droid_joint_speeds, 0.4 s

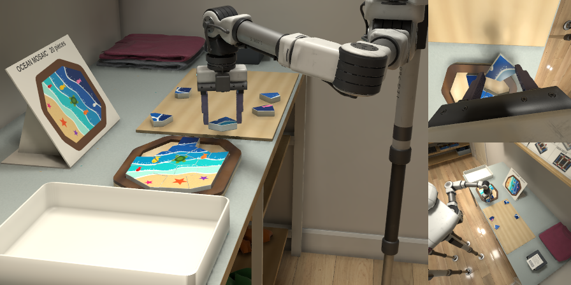R joints -62 93 81 122 83 96 37, 645 8 70, 0 0 -100, -99 14 0, 65. Torso joints 550. Base. Camera 939 1526 626, -16 -91 -37, -98 18 -2

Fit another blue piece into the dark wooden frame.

[-0.23, -0.05, 0.03, -0.26, 0.11, 0.02, 1.06, 0.46, 0.000, 0.000, 0.000, 0.000]
